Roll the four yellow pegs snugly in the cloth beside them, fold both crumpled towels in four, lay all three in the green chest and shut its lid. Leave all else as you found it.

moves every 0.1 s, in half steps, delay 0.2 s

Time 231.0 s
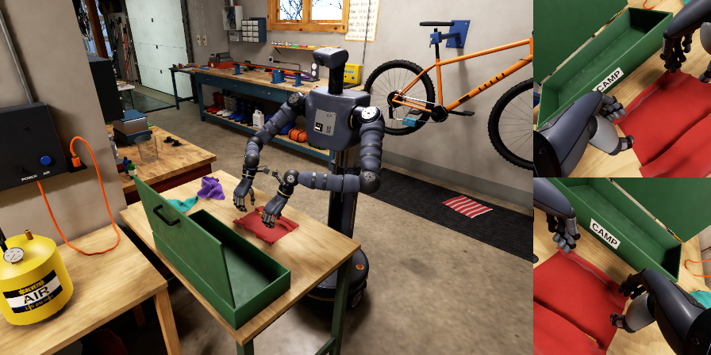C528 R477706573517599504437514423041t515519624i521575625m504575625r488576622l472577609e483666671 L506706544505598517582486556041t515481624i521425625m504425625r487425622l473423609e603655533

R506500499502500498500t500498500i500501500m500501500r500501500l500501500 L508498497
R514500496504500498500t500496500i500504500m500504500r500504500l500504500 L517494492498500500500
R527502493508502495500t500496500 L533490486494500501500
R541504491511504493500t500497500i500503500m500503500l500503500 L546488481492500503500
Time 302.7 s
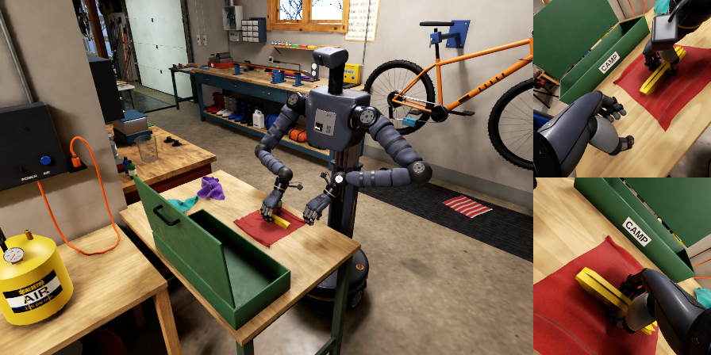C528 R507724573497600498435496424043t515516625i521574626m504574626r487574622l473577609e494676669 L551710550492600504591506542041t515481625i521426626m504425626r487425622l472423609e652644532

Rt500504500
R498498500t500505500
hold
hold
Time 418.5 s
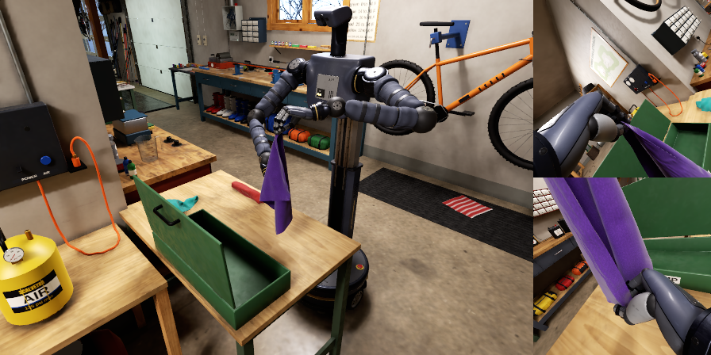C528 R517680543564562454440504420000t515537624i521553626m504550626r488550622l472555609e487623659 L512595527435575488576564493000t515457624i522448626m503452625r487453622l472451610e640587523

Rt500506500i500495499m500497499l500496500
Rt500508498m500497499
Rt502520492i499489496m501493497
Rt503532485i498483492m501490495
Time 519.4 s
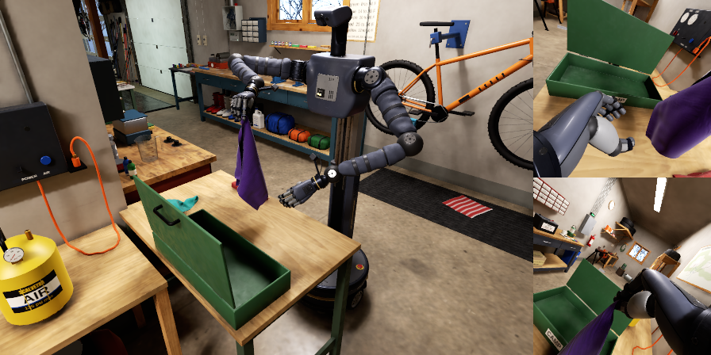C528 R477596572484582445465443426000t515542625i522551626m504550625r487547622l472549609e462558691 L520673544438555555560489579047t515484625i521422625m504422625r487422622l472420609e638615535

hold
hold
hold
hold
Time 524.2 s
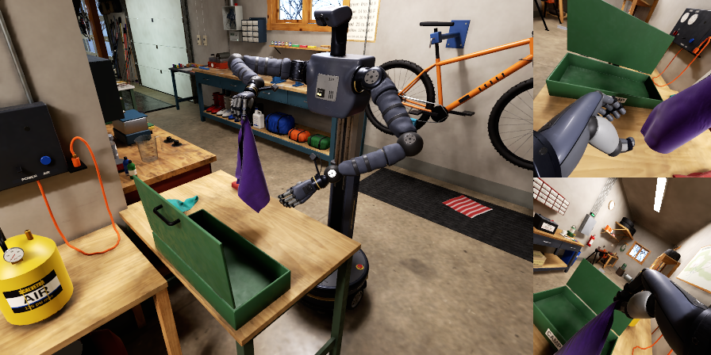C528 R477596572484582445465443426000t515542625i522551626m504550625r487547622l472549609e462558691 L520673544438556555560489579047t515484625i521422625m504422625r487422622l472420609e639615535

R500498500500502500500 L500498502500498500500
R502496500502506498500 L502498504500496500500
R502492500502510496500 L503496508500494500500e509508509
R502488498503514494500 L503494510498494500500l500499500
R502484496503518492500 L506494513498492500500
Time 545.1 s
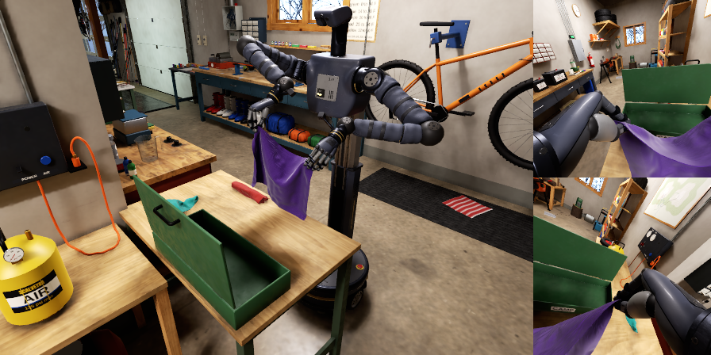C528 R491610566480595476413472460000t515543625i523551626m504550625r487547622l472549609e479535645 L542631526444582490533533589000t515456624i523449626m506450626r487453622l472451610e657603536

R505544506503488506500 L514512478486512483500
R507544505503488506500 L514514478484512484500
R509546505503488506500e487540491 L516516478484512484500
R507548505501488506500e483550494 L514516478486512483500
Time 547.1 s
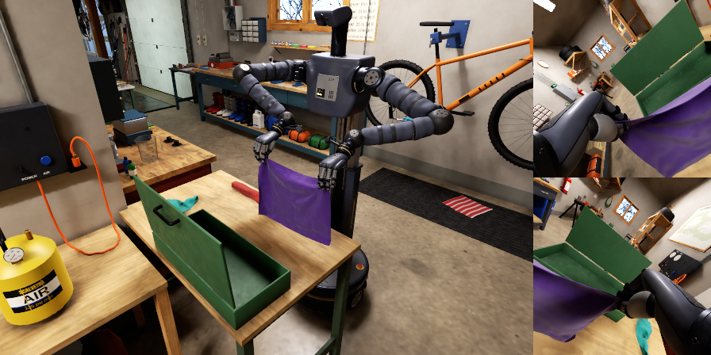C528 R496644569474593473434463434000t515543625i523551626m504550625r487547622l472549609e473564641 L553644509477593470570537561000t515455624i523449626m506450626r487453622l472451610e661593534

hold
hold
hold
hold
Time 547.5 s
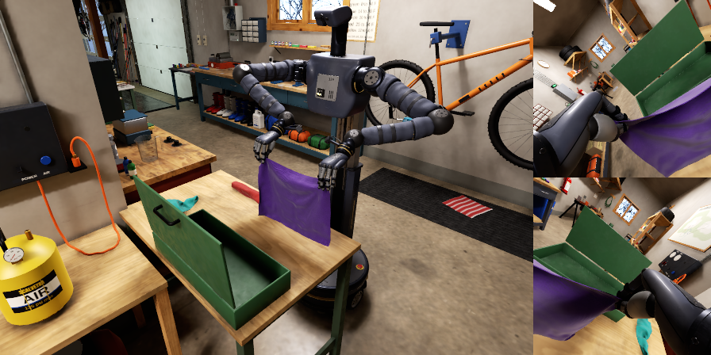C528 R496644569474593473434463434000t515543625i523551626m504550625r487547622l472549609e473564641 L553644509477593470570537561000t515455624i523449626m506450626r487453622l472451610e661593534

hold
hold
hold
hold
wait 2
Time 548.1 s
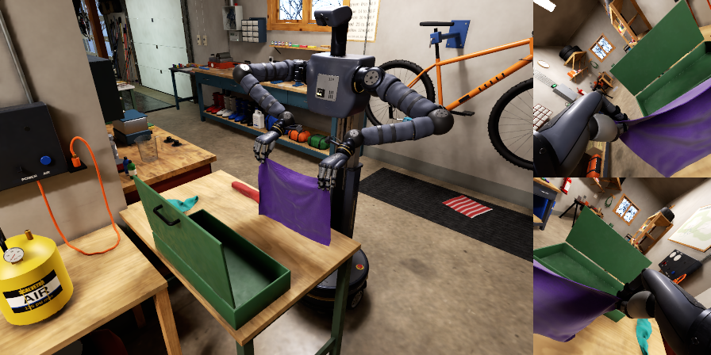C528 R496644569474593473434463434000t515543625i523551626m504550625r487547622l472549609e473564641 L553644509477593470570537561000t515455624i523449626m506450626r487453622l472451610e661593534

hold
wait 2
R503500506498500502500 L505500506498500502500
R509502511496500504500 L511502509496500504500
R518506520495500507500 L522506516495500507500
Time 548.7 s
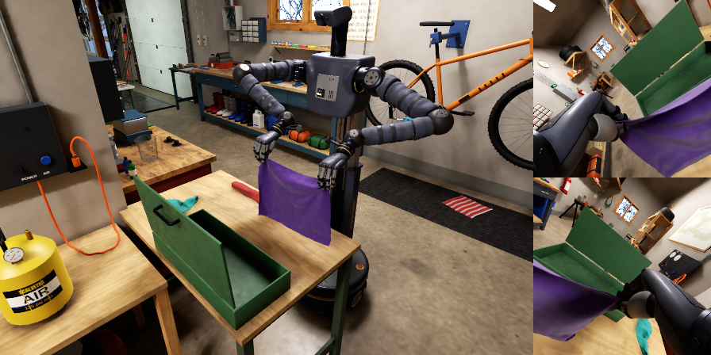C528 R496644569473593473434462435000t515543625i523551626m504550625r487547622l472549609e473564641 L553644509476592470570538561000t515455624i523449626m506450626r487453622l472451610e661592534

R527506527493500509500 L531508525493500509500
R532510535491500511500 L536510530491500511500
R534512536489500511500e506556495 L538510532489500511500
R534512536487500511500e502570504 L538512532489500511500
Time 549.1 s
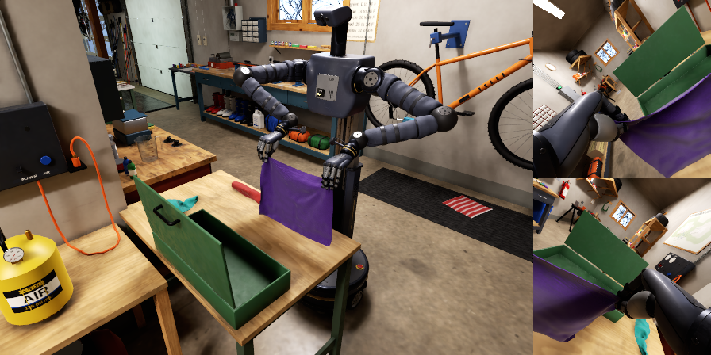C528 R502646576467588467438453437000t515543625i523551626m504550625r487547622l472549609e474569639 L560646514469588464566547558000t515455624i523449626m506450626r487453622l472451610e667589536

R534514536489500511500e506572503 L536514532489500511500
R534516534489500511500e514572500 L536514532489500511500
R536516534489500511500e514570502 L536514532489502511500
R536516532491500509500e515572510 L536516532491502511500
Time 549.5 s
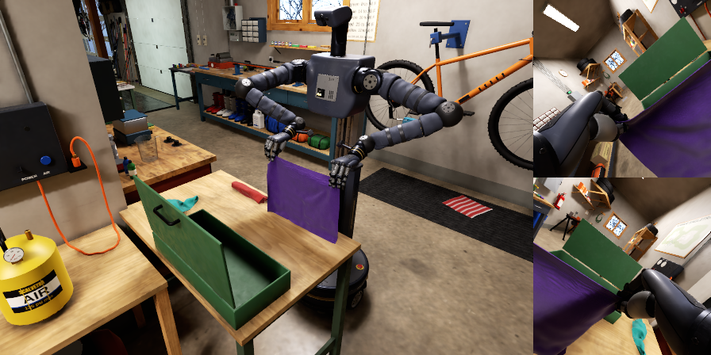C528 R508648582461583461441444441000t515543625i523551626m504550625r487547622l472549609e476584640 L566648520463583458563556555000t515456624i523449626m506450626r487453622l472451610e671586539

R536518532493500507500e512594537 L534518533493500509500
R536520532493500507500e514624575 L534518531495500507500
R532520535493500507500e523620582 L532518531495500507500
R530520535493500507500e530596569 L532520533495500507500
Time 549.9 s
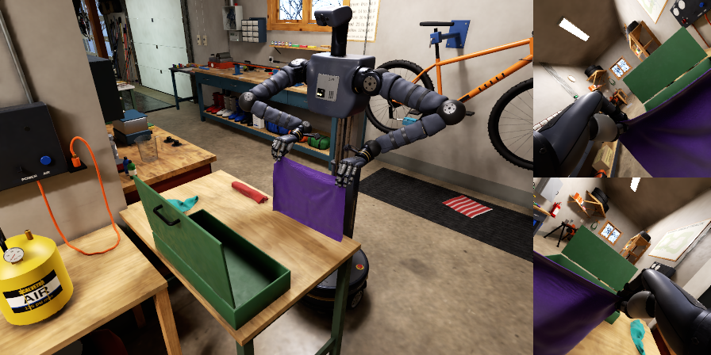C528 R517651589456578456445438445000t515543625i523551626m504550625r487547622l472549609e479605648 L574652527457578454559563551000t515456624i522449626m506450626r487453622l472451610e673585540

R532522531493500507500e532578557 L532522533495500507500
R531522527493500507500e533562547 L531520527494500505500
R529520525495500507500e530548537 L529520523494500505500
R520514518496500504500e521532528 L520514518496500504500
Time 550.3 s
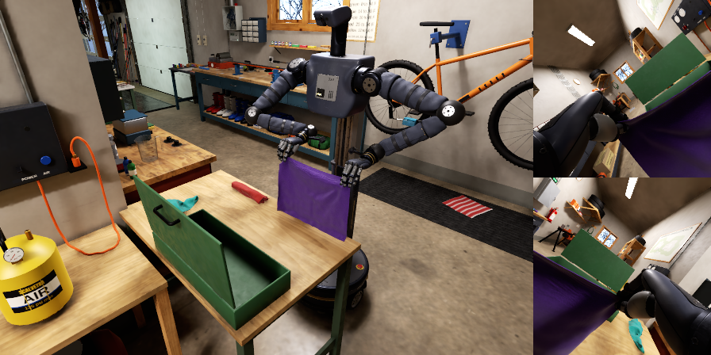C528 R524656596452573452448432448000t515543625i523551626m504550625r487547622l472549609e486623661 L581656534453573451555568548000t515456624i522449626m506450626r487453622l472451610e675588542

R511510511e514520519 L511510511498500502500
R503504506498500500500e505510510 L505504506
R500502502
hold
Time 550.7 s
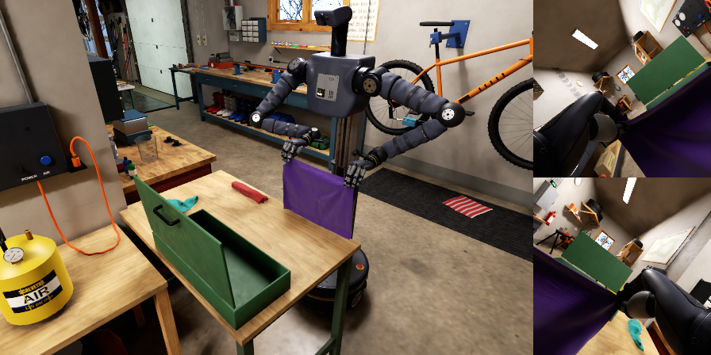C528 R526658598450572451449430449000t515543625i523551626m504550625r487547622l472549609e489628665 L584658536452572450554569547000t515456624i522449626m506450626r487453622l472451610e675589543

L500500498
hold
hold
hold
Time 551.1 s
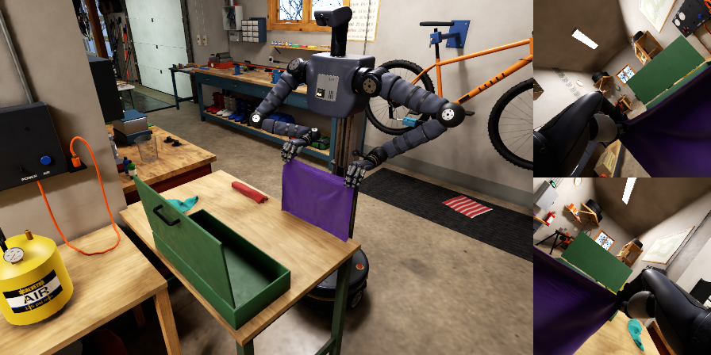C528 R526658598450572451449430449000t515543625i523551626m504550625r487547622l472549609e489628665 L584658536452572450554569547000t515456624i522449626m506450626r487453622l472451610e675589543

hold
hold
hold
hold
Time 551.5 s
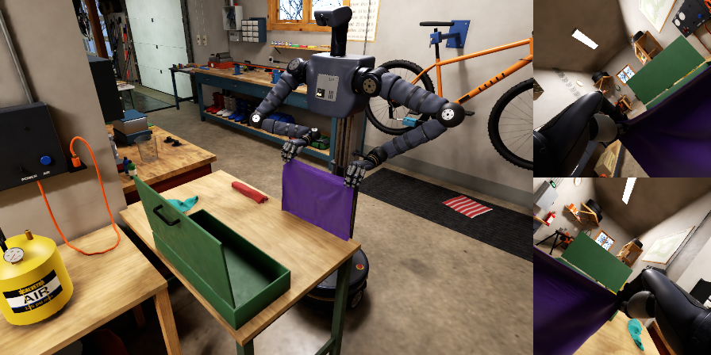C528 R526658598451572451449430449000t515543625i523551626m504550625r487547622l472549609e489628665 L584658536452572450554569547000t515456624i522449626m506450626r487453622l472451610e675589543

hold
hold
hold
hold
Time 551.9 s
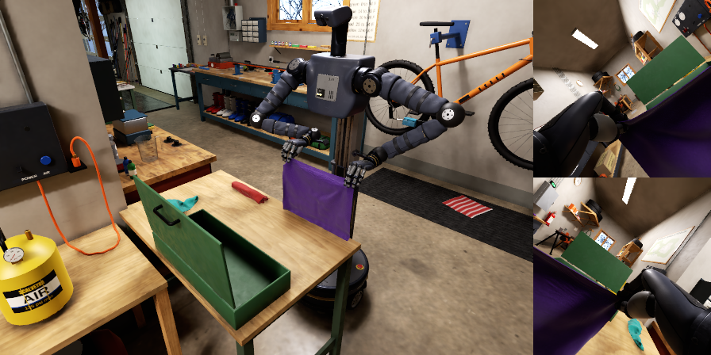C528 R526658598451572451449430449000t515543625i523551626m504550625r487547622l472549609e489628665 L584658536452572450554569547000t515456624i522449626m506450626r487453622l472451610e675589543

hold
hold
hold
hold
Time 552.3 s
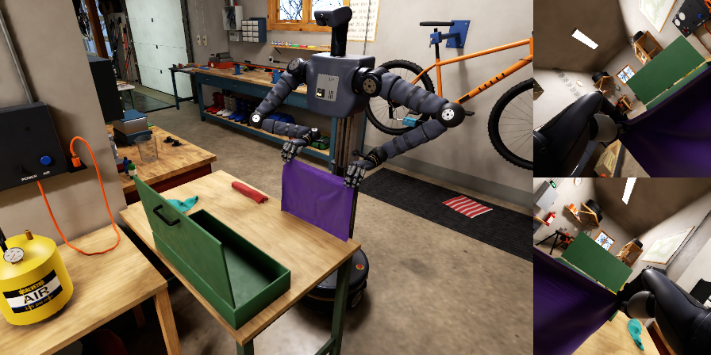C528 R526658598451572451449430449000t515543625i523551626m504550625r487547622l472549609e489628665 L584658536452572450554569547000t515456624i522449626m506450626r487453622l472451610e675589543

hold
hold
hold
hold
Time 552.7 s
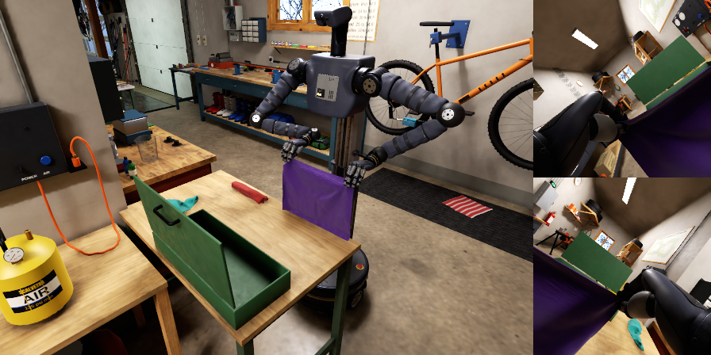C528 R526658598451572451449430449000t515543625i523551626m504550625r487547622l472549609e489628665 L584658536452572450554569547000t515456624i522449626m506450626r487453622l472451610e675589543

hold
hold
hold
hold
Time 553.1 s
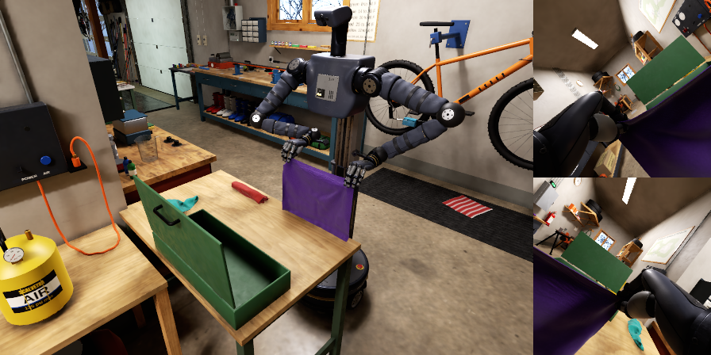C528 R526658598451572451449430449000t515543625i523551626m504550625r487547622l472549609e489628665 L584658536452572450554569547000t515456624i522449626m506450626r487453622l472451610e675589543

hold
hold
hold
hold
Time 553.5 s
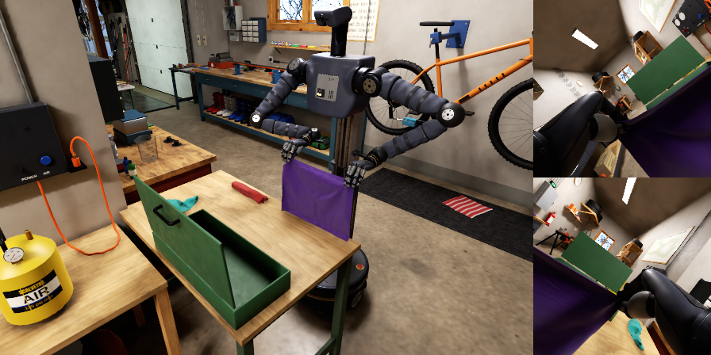C528 R526658598451572451449430449000t515543625i523551626m504550625r487547622l472549609e489628665 L584658536452572450554569547000t515456624i522449626m506450626r487453622l472451610e675589543

hold
hold
hold
hold
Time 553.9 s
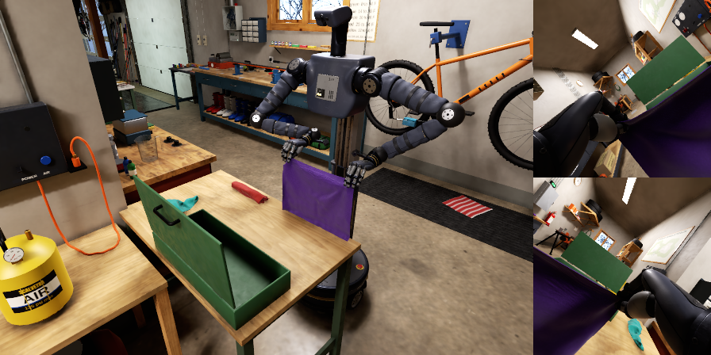C528 R526658598451572451449430449000t515543625i523551626m504550625r487547622l472549609e489628665 L584658536452572450554569547000t515456624i522449626m506450626r487453622l472451610e675589543

hold
hold
hold
hold
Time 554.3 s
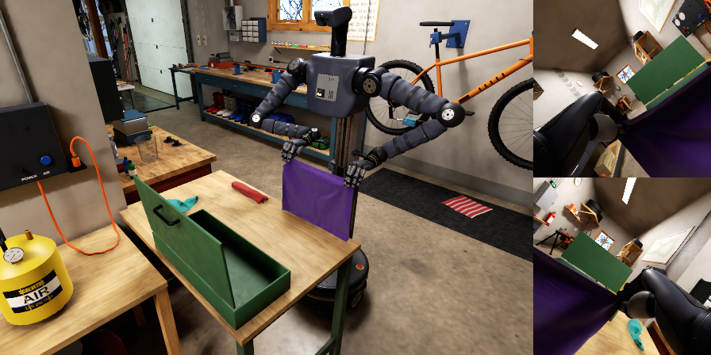C528 R526658598451572451449430449000t515543625i523551626m504550625r487547622l472549609e489628665 L584658536452572450554569547000t515456624i522449626m506450626r487453622l472451610e675589543

hold
hold
hold
hold
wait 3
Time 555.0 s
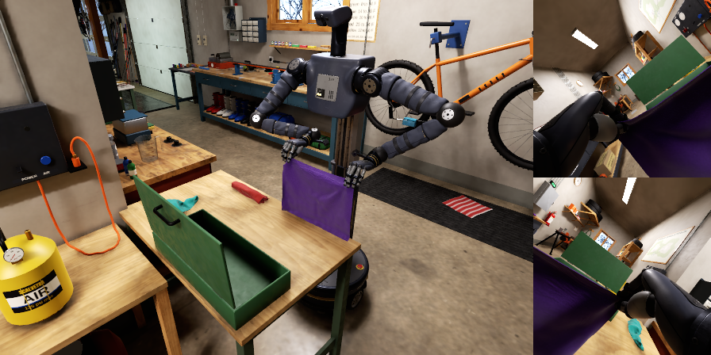C528 R526658598451572451449430449000t515543625i523551626m504550625r487547622l472549609e489628665 L584658536452572450554569547000t515456624i522449626m506450626r487453622l472451610e675589543

hold
R500504500 L500504500
R498510498e504508518 L500510498
R498518496e509516529 L498520496
R495526494502498498500e512518533 L495526494500498498500
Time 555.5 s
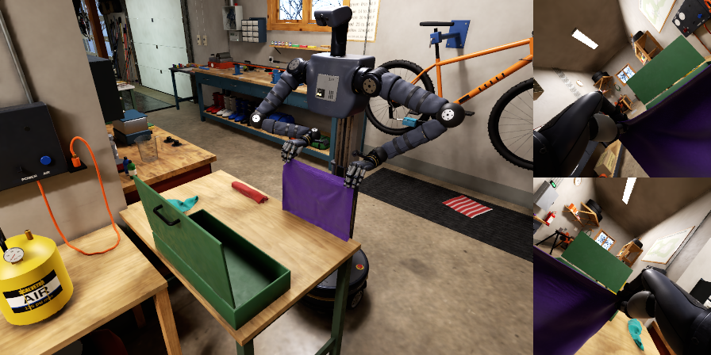C528 R526659598451572451449431449000t515543625i523551626m504550625r487547622l472549609e490629666 L583659536452572450554569547000t515456624i522449626m506450626r487453622l472451610e675590544

R493526491e509514525 L493524491
R490520485502500498500e508510517 L492520485502500498500
R489514477504500496500e509510513 L489514477504500496500
R489510471e509510513 L489510471
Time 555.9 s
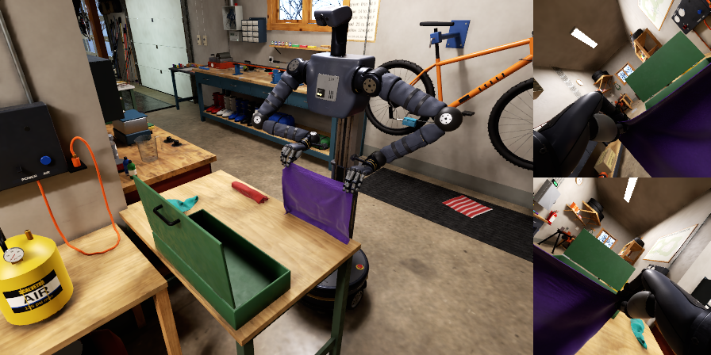C528 R524664595452573452448432448000t515543625i523551626m504550625r487547622l472549609e492632672 L582664533453573450555568548000t515456624i522449626m506450626r487453622l472451610e675594545

R486508467502500498500 L486508467502500498500
R484508468504500498500 L484508468504500496500
R483508470504500496500 L480508468
R481510474 L481510472502500498500
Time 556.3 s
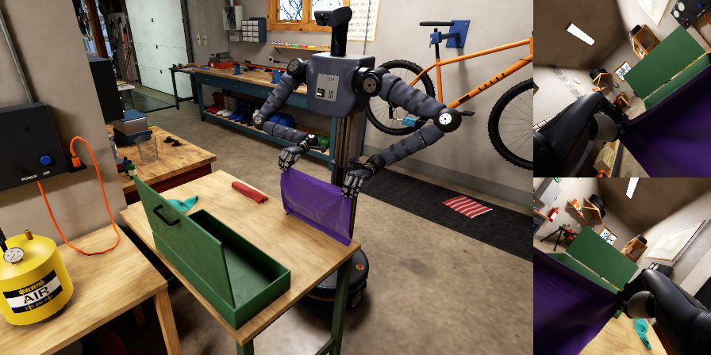C528 R522666589453576454447434447000t515543625i523551626m504550625r487547622l472549609e493633672 L579666527455575452557566550000t515456624i522449626m506450626r487453622l472451610e673594544

R479514478502500498500 L481512478504500496500
R480516480504500496500 L482514482504500496500
R482518482504500496500 L480518482504500496500
R482520482504498496500 L482522482504500496500
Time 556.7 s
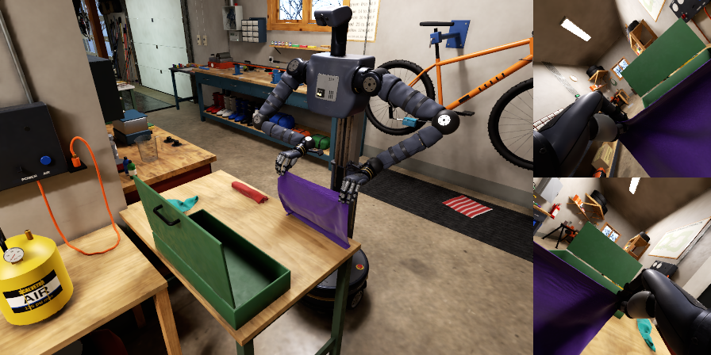C528 R517670583456578456444438445000t515543625i523551626m504550625r487547622l472549609e492632671 L575670521458578454559563551000t515456624i522449626m506450626r487453622l472451610e672597543

R482522482504498498500e493492491 L482522480504500496500
R480524482504500498500 L482524482
R482524482504500496500 L482524482504500496500
R482524482504500496500 L482524482
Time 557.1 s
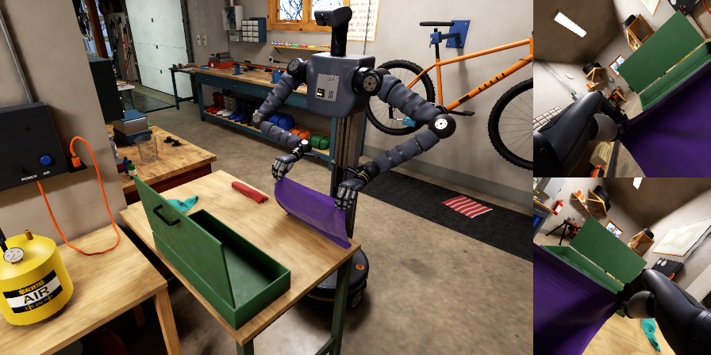C528 R513675579458580458443440443000t515543625i523551626m504550625r487547622l472549609e491631669 L571675517460580456561560553000t515456624i523449626m506450626r487453622l472451610e669602543

R480522482504500496500 L482522482504500496500e481518496
R480522482504500496500 L480522482504500496500e481516494
R480520482504500496500 L480520482504500496500
R480520482504500498500 L480520482504500496500
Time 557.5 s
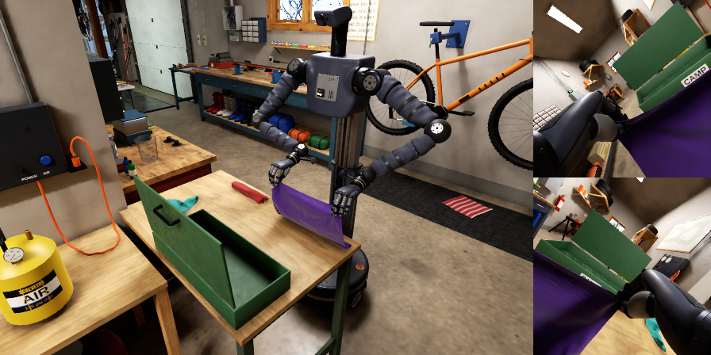C528 R509680576460583460442444442000t515543625i523551626m504550625r487547622l472549609e491631668 L567679514462582458562556554000t515456624i523449626m506450626r487453622l472451610e665606543

R480518482504500498500 L480518482504500496500
R480518482504500496500e496492486 L480518482504500496500
R478518482504500496500 L480518480
R478520480506500495500 L478518480504500496500
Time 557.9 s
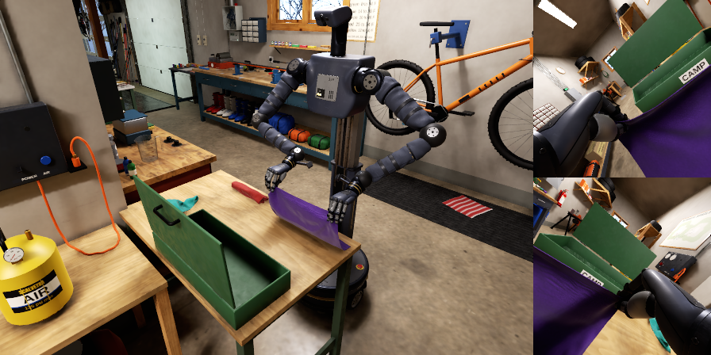C528 R505684571463585462440447440000t515543625i523551626m504550625r487547622l472549609e491630666 L562684509465585460564553556000t515456624i523449626m506450626r487453622l472451610e661610542

R478518480 L478518480504500496500
R478518480504500496500 L478518480504500496500
R478518482504500496500 L478518482504500496500
R478516482504500496500 L478516480504500496500
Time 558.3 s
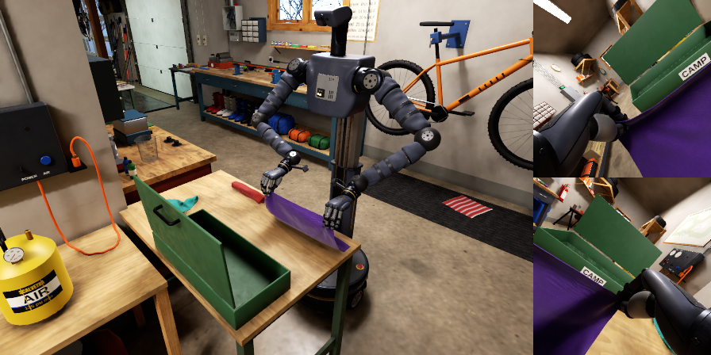C528 R500689567465587465438451439000t515543625i523551626m504550625r487547622l472549609e491629663 L557689505468587462566549557000t515455624i523449626m506450626r487453622l472451610e657613542

R478516480504500496500 L478516480504500496500
R478516480504500496500 L478516480504500496500
R476516481504500498500e498492482 L478516482504500496500
R476514481504500498500e498490480 L476514481504500496500
